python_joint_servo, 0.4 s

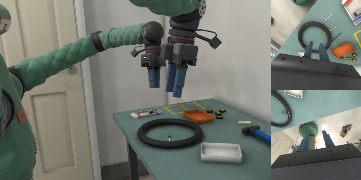R joints -14 131 23 117 136 -84 39, 574 -368 254, -19 4 -98, -7 -100 -3, 45. L joints 107 34 -90 111 113 -84 23, 654 -5 185, -8 -19 -98, 81 56 -18, 22. Torso joints 462. Camera 297 -999 426, 26 94 -24, 96 -28 -6
right.servo_j([-0.241, 2.283, 0.403, 2.050, 2.370, -1.460, 0.675])
right.gripper.move(0.045)
left.servo_j([1.864, 0.595, -1.564, 1.935, 1.976, -1.466, 0.396])
left.gripper.move(0.022)
torso.move(0.462)

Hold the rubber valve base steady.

right.servo_j([-0.503, 2.313, 0.581, 1.966, 2.415, -1.496, 0.776])
left.servo_j([1.706, 0.590, -1.451, 1.909, 1.957, -1.408, -0.332])
torso.move(0.460)
